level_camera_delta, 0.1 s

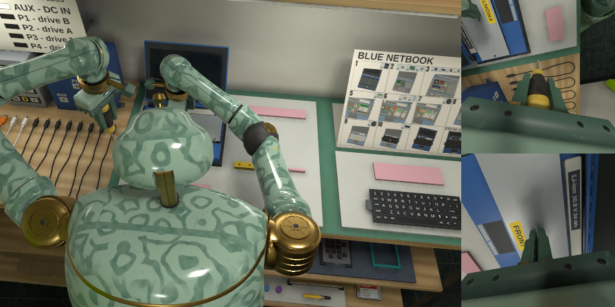R -122 941 818, -1 100 0, 8 0 100, 3. L -289 789 690, 0 100 1, -50 1 -87, 29. Base. Camera 1842, 3 80 60, 100 -3 0

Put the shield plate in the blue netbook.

R501502501500500500497 L500500500500500500471 B500500500
